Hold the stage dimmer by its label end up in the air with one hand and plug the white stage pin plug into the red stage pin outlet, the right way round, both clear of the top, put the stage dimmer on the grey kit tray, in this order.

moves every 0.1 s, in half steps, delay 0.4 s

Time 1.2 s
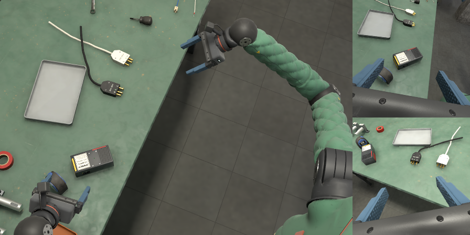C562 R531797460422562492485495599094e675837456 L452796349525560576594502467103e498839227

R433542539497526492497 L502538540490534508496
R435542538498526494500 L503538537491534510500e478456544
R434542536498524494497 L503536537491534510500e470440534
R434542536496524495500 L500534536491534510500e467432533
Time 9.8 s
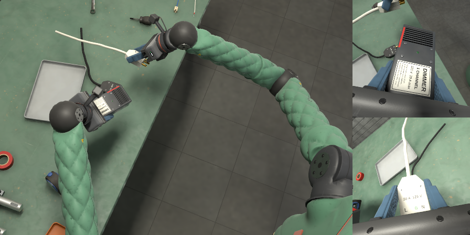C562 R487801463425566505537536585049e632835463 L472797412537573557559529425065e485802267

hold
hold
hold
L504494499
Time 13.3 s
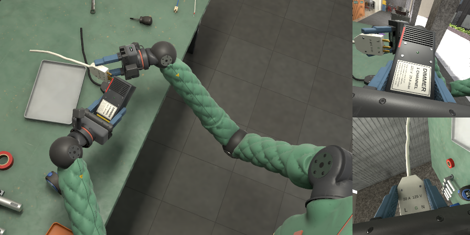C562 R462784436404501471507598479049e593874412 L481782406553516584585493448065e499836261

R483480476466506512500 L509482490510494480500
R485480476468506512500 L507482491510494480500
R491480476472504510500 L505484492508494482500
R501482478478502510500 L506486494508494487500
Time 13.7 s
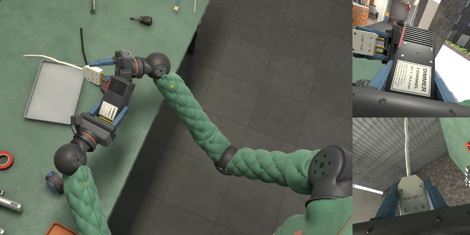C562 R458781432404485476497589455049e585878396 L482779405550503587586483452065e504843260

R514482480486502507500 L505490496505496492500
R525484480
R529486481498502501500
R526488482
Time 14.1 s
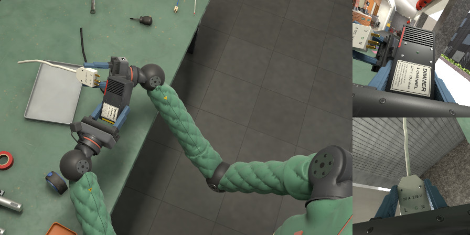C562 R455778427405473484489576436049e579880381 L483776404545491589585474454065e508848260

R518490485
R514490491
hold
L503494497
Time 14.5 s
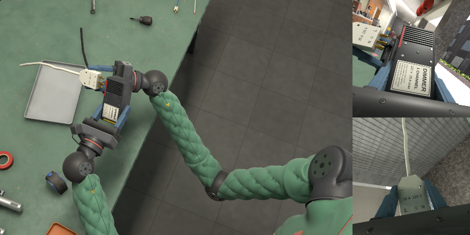C562 R459776424405471487487573433049e580882377 L484776404544489589585473455065e509849260

hold
hold
hold
hold
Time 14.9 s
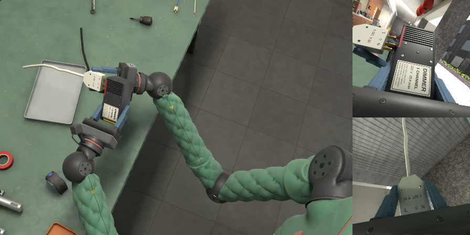C562 R461775422405471487487573433049e581882376 L483776404544489589585473455065e509849260

R501496496
L501496496
R501494496
hold
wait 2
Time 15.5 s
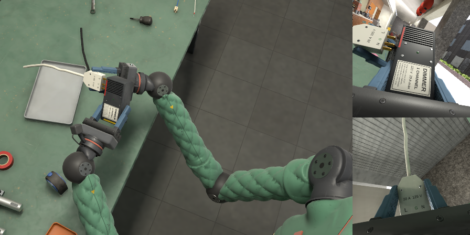C562 R461775422405471487487573433049e580882376 L484776403544489589585473455065e509849260

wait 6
R504498494498496501500 L501494497
R505498492496494499500 L499494498
L496496501
L494498502
L494498502
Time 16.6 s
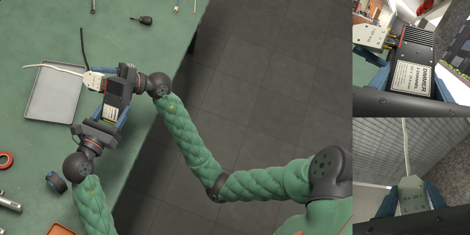C562 R461775422405471487487573433049e580882376 L483776403544489589585473455065e509849260

R503496497 L494496502
L492496503499498498500
R505494496 L490498502
R505494496501498502500
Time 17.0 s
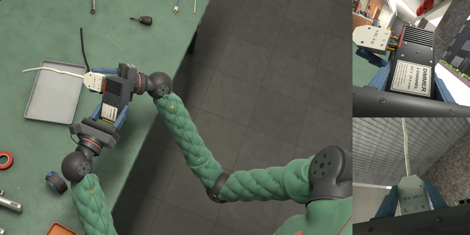C562 R462775422406471485489572431049e581882376 L482777404544489589585473455065e509849261

hold
R507494495
hold
L497496499
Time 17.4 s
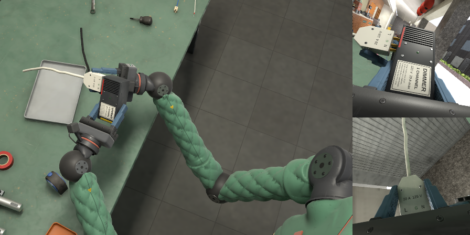C562 R461775422405471486489571431049e580882376 L481777405545488589584473454065e508848262

R512494491 L496496499499496498500
R516492490501500504500 L494496500499494496500
R517490488 L492496501
R517492488503498503500 L492496503499494496500
R517492488 L491496503499492496500
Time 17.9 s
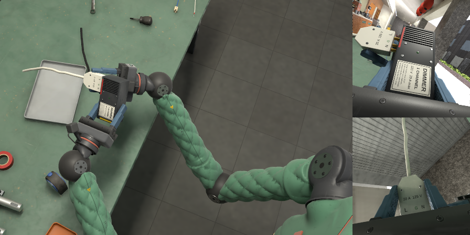C562 R461775422406471485489571431049e581882376 L481777405544488589585472454065e508848262

R519492487504496505500 L489498506496490495500
R520490484 L488496507
R522490484 L486498507495490493500
R526488482505498507500 L484498508495486491500
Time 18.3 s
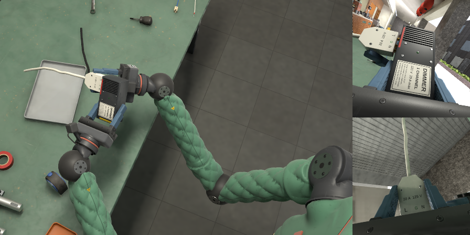C562 R463775421405471486488571431049e581883375 L480777405544488589584472454065e509848262

R527488480 L482500509493484492500e498498501
R527488480504494505500 L482500509496488495500
R523490481501492502500 L482500509499490496500
R524492483
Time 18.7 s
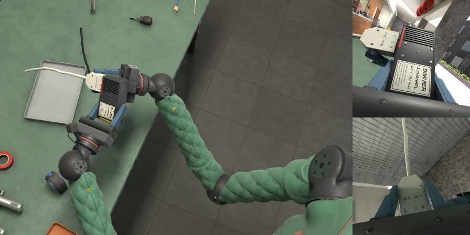C562 R463774421405470486488571431049e581883375 L481777405544488589584472454065e508848261

R521492482502494506500 L483500511494486494500
hold
hold
hold
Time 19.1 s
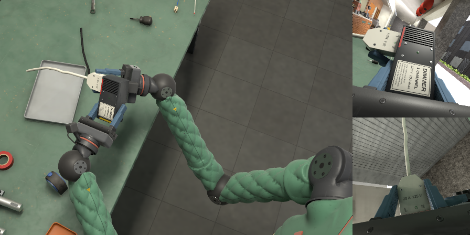C562 R464774420405470486488572431049e581883375 L480777405545488589584472454065e509849262

R522492484
hold
hold
R522490484504496505500 L482502509495486493500
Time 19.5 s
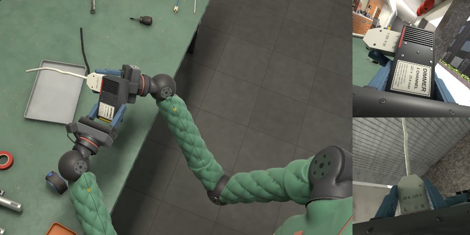C562 R464774420406470486487571431049e582883375 L480777405544489589584471454065e509848262

R521490486505498507500 L482502509492482490500
L484502508492484490500
R521488486502496506500 L483502506494486494500
R521488486501496504500
R521490486502496506500
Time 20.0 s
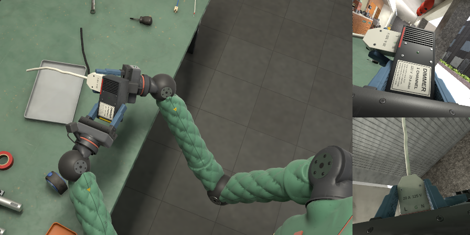C562 R464774420406470486487572432049e582883375 L480777405544488589584471454065e509849262

R519490489 L485504505494488494500
R516490490501498504500 L489502504496490495500
R512492493 L492500503497492497500
R509494495501498502500 L496500499497494497500
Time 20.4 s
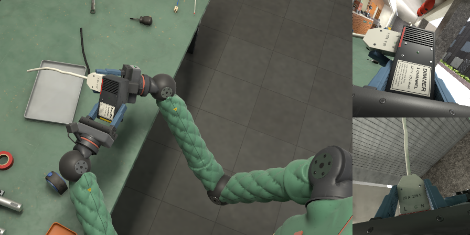C562 R465774420406470486487572432049e582883375 L481777405544488589584471455065e509848262

R506494498498500501500 L499498498499496498500
R502494499 L502496495502500499500
R500494500 L504496494
hold
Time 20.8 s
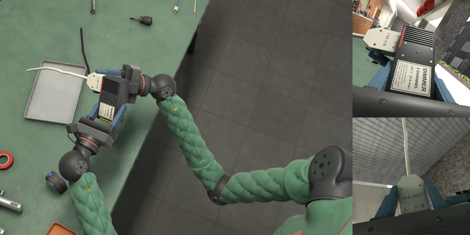C562 R465774420406469486487572432049e582883375 L481777405544488589584471455065e509849262

hold
L504496494501502502500
hold
hold
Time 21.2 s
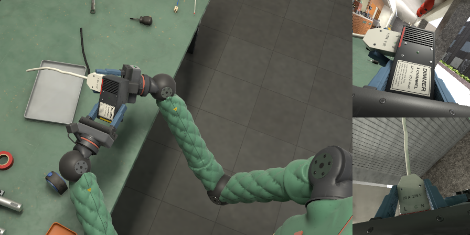C562 R465774420406469486487572432049e582883375 L481777405544488589585471455065e509849262

hold
hold
hold
R502496499499500498500 L503496497
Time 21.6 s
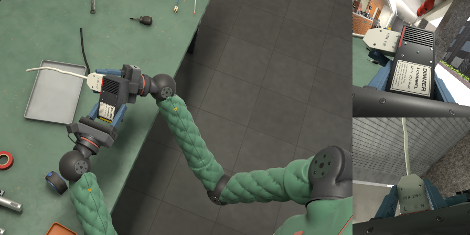C562 R465774420406469486487572432049e582883375 L481777405544488589585472455065e509849262

R501498497499500498511
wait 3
R504496499502500499505
R508498499
R515504501500500500505 L502494499
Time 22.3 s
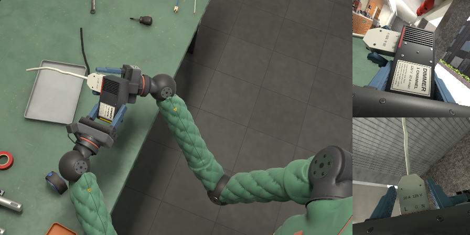C562 R464774420406470486487572431060e582883374 L481777405544489589584472454065e509848262

R530510506500500500500
R541514513502500499504 L498496501501500502500
R550516520508500497500 L486504507496498506500
R551518529513498495504 L470512517491498510500
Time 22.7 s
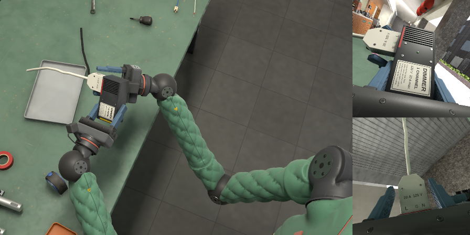C562 R466775420406470486487572432070e583884375 L481777405544489589584472454065e509848262

R550516537523498492500 L449524529484498514500
R545512541528498490500 L435534538480496520500
R543508544532498488500 L426540542477496523500
R542508545531498487500 L420540544473496525500
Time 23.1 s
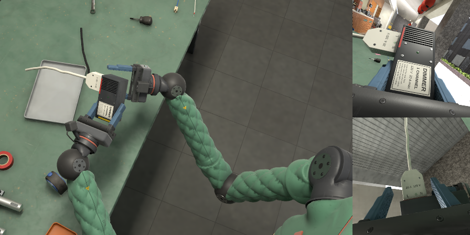C562 R475779425405473484489575435078e592887380 L477779407544494590586473456065e506845262

R534506535526498489500 L420538544473496525500
R527502527521498493503 L418540544473496525500
R516500515513498495500 L417542542473496525500
R508498505508498497500 L416540543473494525500
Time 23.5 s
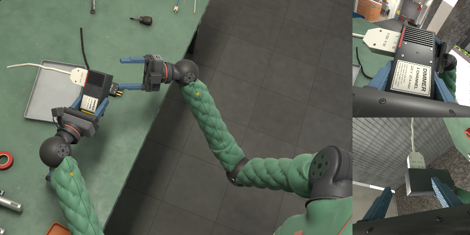C562 R484782435404485478497588453078e605884399 L462788416542517589590479462065e497829267

R502498499 L415540541473494525500
L417540542473496525500
L424542538475496524500
R504496499 L437544531478496523500
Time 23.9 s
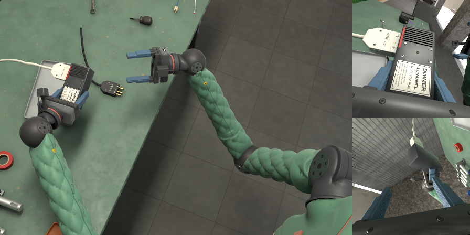C562 R488783439403491476501593463081e610882407 L444798427535542584594487468065e491810277

L456550518485496518500
L477558508490498512500
L495568498
R501496496 L511570494
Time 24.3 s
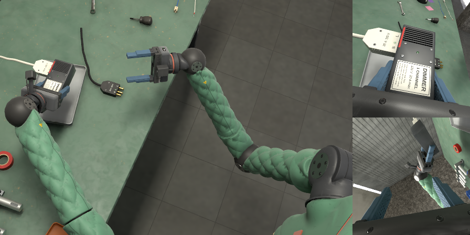C562 R487783439403492476501593463081e610882407 L429808435526560576596495471065e492793291

R501496496 L514566491
L514552491
L510532492
L508518493
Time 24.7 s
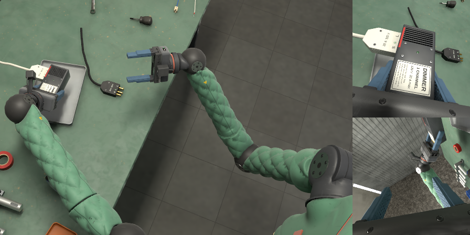C562 R488783439403492476501593463081e610882407 L425824437521567571596500472065e497790301

L507502495
hold
R502496499
hold
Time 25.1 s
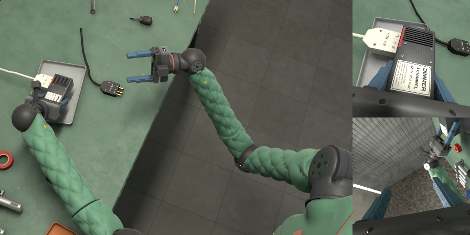C562 R488783439403491476501593463081e610882407 L426833437521567571596500472065e498795300

hold
hold
L504500494
L504508492
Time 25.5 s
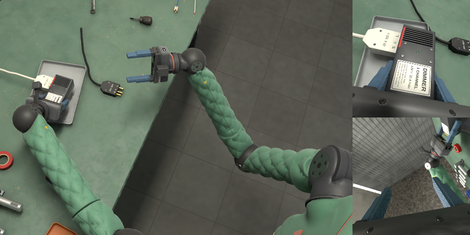C562 R488783439403491476501593463081e610882407 L426834437521567571596500472065e498795300

L502520493503498501500
L500526494
L502524493
L505514492
L505506492
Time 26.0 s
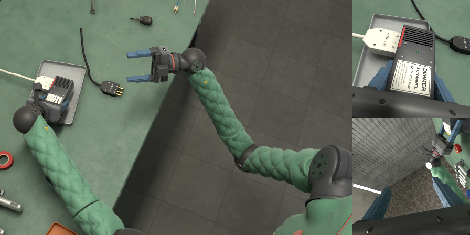C562 R488783439403491476501593463081e610882407 L426837437520567572596500472065e498797300

R502494495 L504500492
L504496492
hold
hold
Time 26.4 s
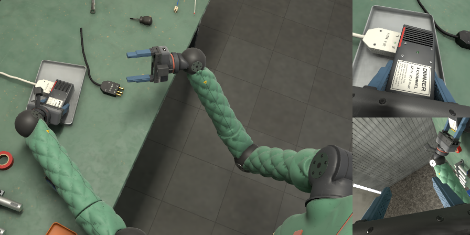C562 R488783440403491476501593463081e610882407 L426842437520567572596501473065e499798301

hold
L505492492502500499500
hold
L504492492
hold
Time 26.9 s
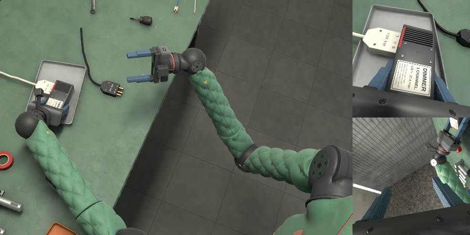C562 R488783439403491476501593463081e610882407 L426843437520566572596501472065e500799301

L505492492
hold
L504492492
hold
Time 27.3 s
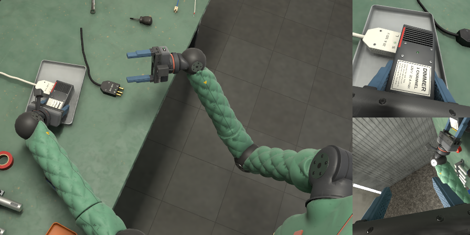C562 R488783439403491476501593463081e610882407 L426843436520566572596501472065e499799301

hold
hold
L504494494500500500515
hold
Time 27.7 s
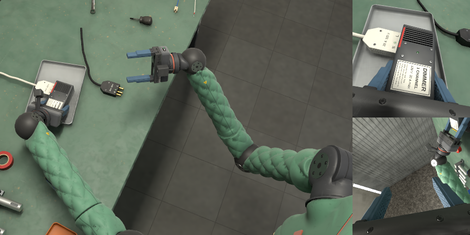C562 R488783439403491476501593463081e610882407 L426843436520566572596501472065e499799300

hold
hold
L504492494500498500500
L504484492498498501500
L501470485498498501500
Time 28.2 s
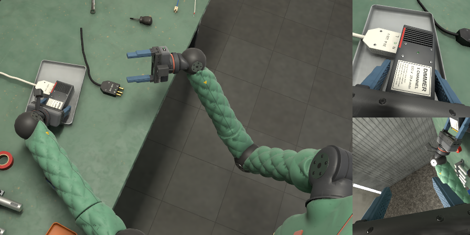C562 R488783439403491476501593463081e610882407 L426842436520566572596501472080e499799301

R501496497 L498452475
L493436464500500500511
L492424460
L491418457500500500515
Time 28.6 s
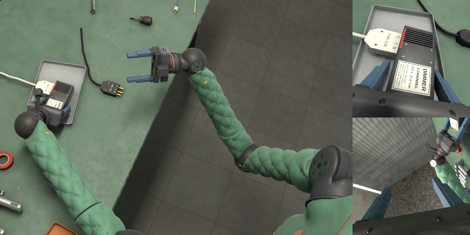C562 R488783439403491476501593463081e610882407 L426840435520567572596501473080e498799299

L491414457
L492420460
L495440468
L499466479
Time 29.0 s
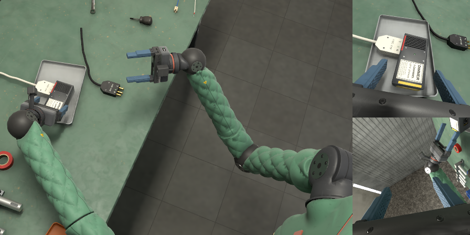C562 R487783439403491476501593463081e610882407 L423826428519567572596501473095e492797289

hold
L503492497
hold
R503496497
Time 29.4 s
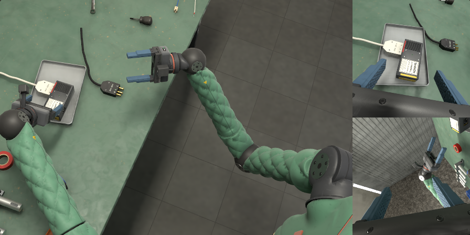C562 R488783439403491476501593463081e610882407 L422815422519567572596501473095e488794283

hold
hold
L501496497
hold
hold
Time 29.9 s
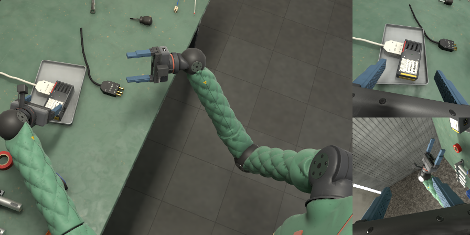C562 R488783439403491476501593463081e610882407 L422814422519567572596501473095e488793282

hold
hold
hold
hold
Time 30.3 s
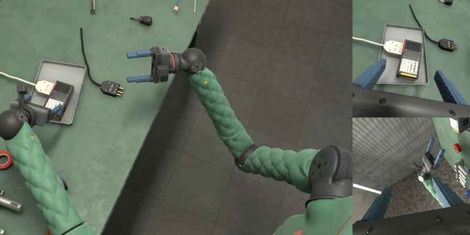C562 R488783439403491476501593463081e610882407 L422814422519567572596501473095e488793282

hold
hold
hold
hold
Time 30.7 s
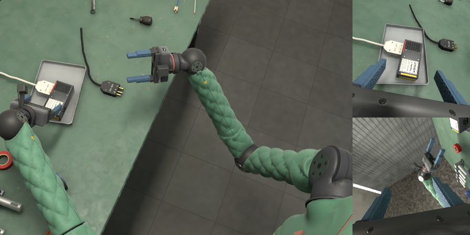C562 R488783439403491476501593463081e610882407 L422814422519567572596501473095e488793282

hold
hold
hold
hold
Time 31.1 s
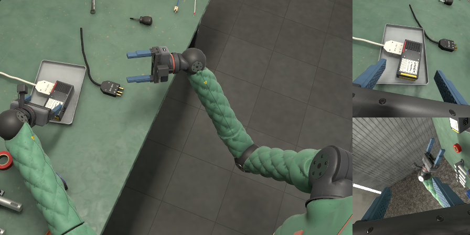C562 R488783439403491476501593463081e610882407 L422814422519567572596501473095e488793282

done
